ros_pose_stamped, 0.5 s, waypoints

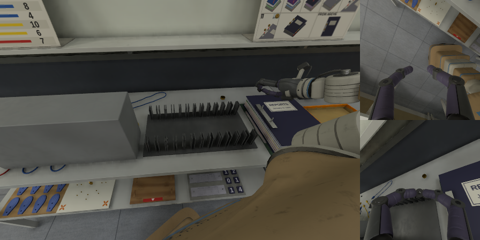R 277 -599 170, 84 -18 -51, -48 -69 -54, 11, tips 0 -15 130, 0 13 131. L 317 409 224, 0 0 -100, 0 -100 0, 30, tips 0 24 146, 0 -23 147. Base. Head -37 46. Camera 89 -50 480, 56 -41 -72, -60 -80 0
right_pose: {position: {x: 0.2772, y: -0.5993, z: 0.1701}, orientation: {x: -0.783, y: 0.379, z: -0.479, w: 0.115}}
right_gripper: {position: 0.0106}
right_thumb: {thumb_x: 0.0000, thumb_y: -0.0147, thumb_z: 0.1303}
right_index: {index_x: 0.0000, index_y: 0.0125, index_z: 0.1308}
left_pose: {position: {x: 0.3168, y: 0.4091, z: 0.2235}, orientation: {x: -1.000, y: 0.000, z: 0.001, w: 0.001}}
left_gripper: {position: 0.0298}
left_thumb: {thumb_x: 0.0000, thumb_y: 0.0235, thumb_z: 0.1459}
left_index: {index_x: 0.0000, index_y: -0.0229, index_z: 0.1467}
base: {forward: 0.0000, left: 0.0000, turn_left: 0.000}
head: {pan: -0.638, tilt: 0.801}

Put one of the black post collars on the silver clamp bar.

right_pose: {position: {x: 0.2791, y: -0.5982, z: 0.1699}, orientation: {x: -0.783, y: 0.380, z: -0.479, w: 0.115}}
right_gripper: {position: 0.0000}
right_thumb: {thumb_x: 0.0000, thumb_y: -0.0115, thumb_z: 0.1283}
right_index: {index_x: 0.0000, index_y: 0.0071, index_z: 0.1279}
left_pose: {position: {x: 0.3185, y: 0.4097, z: 0.2228}, orientation: {x: -1.000, y: 0.000, z: 0.001, w: 0.001}}
left_gripper: {position: 0.0303}
left_index: {index_x: 0.0000, index_y: -0.0232, index_z: 0.1468}
base: {forward: -0.0105, left: -0.0119, turn_left: -0.011}
head: {pan: -0.636, tilt: 0.800}
